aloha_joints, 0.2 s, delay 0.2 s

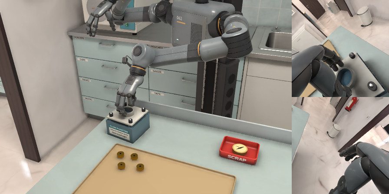R joints 39 71 -5 139 71 -104 58, 478 -225 1187, 1 0 -100, 100 0 1, 96, tips 17 -13 122, 29 106 123, 6 107 125, -18 107 121. L joints 80 61 -89 116 49 -76 102, 602 129 975, 0 0 -100, -94 -34 1, 52, tips 17 -11 124, 27 -80 125, 6 -79 125, -14 -43 56. Torso joints 664. Base. Camera 1141 962 1570, -53 -70 -49, -78 62 -3
[1.403, 1.071, -1.546, 2.025, 0.855, -1.326, 1.774, 0.54, 0.017, -0.011, 0.124, 0.027, -0.080, 0.125, 0.006, -0.079, 0.125, -0.014, -0.043, 0.056, 0.685, 1.240, -0.090, 2.419, 1.246, -1.814, 1.015, 1.00, 0.017, -0.013, 0.122, 0.029, 0.106, 0.123, 0.006, 0.107, 0.125, -0.018, 0.107, 0.121, 0.664, 0.000, 0.000, 0.000]

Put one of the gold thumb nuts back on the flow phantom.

[1.406, 1.205, -1.538, 1.956, 0.916, -1.165, 1.551, 0.63, 0.017, -0.008, 0.124, 0.027, -0.084, 0.125, 0.006, -0.085, 0.125, -0.013, -0.041, 0.064, 0.684, 1.239, -0.092, 2.419, 1.244, -1.813, 1.015, 1.00, 0.017, -0.013, 0.122, 0.029, 0.106, 0.124, 0.006, 0.107, 0.125, -0.018, 0.107, 0.121, 0.665, 0.000, 0.000, 0.000]
